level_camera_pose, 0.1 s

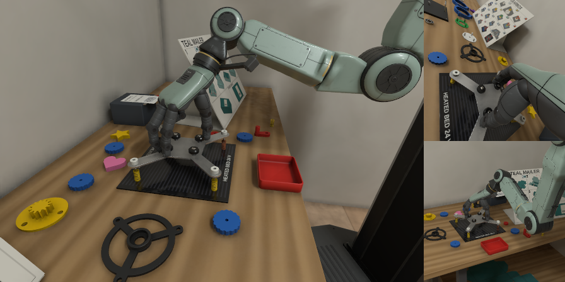R -54 249 463, 0 100 0, -81 0 -59, 97, tips 20 0 149, 32 114 151, 7 119 150, -13 49 71. Camera 317, 1 48 88, 100 -2 0
R486562366500600500419500441097t500500500i500500500m500500500r500500500

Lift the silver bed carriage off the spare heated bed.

R486560366500600500419500441082t501526500i498491501m501484500r500501497
